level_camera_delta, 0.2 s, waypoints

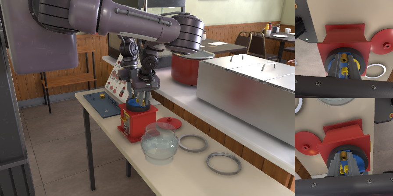R -11 442 998, -9 97 23, -92 0 -40, 14. L -61 442 1081, 10 97 -23, 92 0 39, 15. Base. Camera 618, 1 39 92, 100 -1 0

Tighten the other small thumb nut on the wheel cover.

R499501499500554500486 L500501501501554500486 B500500500
